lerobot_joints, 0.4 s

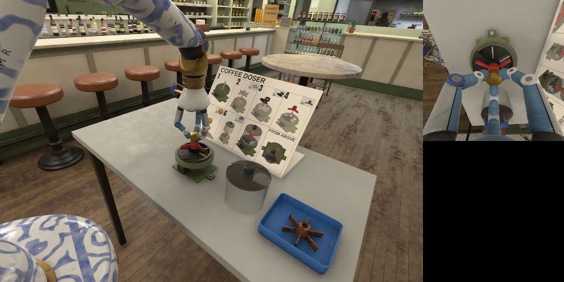R joints -21 31 -1 88 0 60 42, 535 178 956, 1 0 -100, 93 -37 1, 22, tips 0 -18 146, 17 9 146, -16 10 146. Torso joints 507. Base. Camera 220 -279 1280, 55 65 -53, 78 -62 4
{"j1.pos": -21.1, "j2.pos": 31.2, "j3.pos": -0.6, "j4.pos": 88.3, "j5.pos": -0.1, "j6.pos": 60.0, "j7.pos": 42.5, "grip.pos": 15, "thumb_x.pos": 0.0, "thumb_y.pos": -18.1, "thumb_z.pos": 145.9, "index_x.pos": 17.1, "index_y.pos": 9.3, "index_z.pos": 146.0, "middle_x.pos": -16.3, "middle_y.pos": 10.4, "middle_z.pos": 146.0, "t1.pos": 506.6, "forward.pos": 0.0, "left.pos": 0.0, "turn_left.pos": 0.0}

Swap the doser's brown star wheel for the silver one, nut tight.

{"j1.pos": -24.4, "j2.pos": 31.0, "j3.pos": -5.3, "j4.pos": 88.4, "j5.pos": 2.6, "j6.pos": 60.0, "j7.pos": 61.6, "grip.pos": 14, "thumb_x.pos": 0.0, "thumb_y.pos": 11.2, "thumb_z.pos": 127.4, "index_x.pos": -19.6, "index_y.pos": -9.1, "index_z.pos": 117.0, "middle_x.pos": 17.5, "middle_y.pos": -12.8, "middle_z.pos": 117.0, "t1.pos": 506.8, "forward.pos": -0.1, "left.pos": 0.0, "turn_left.pos": 0.0}
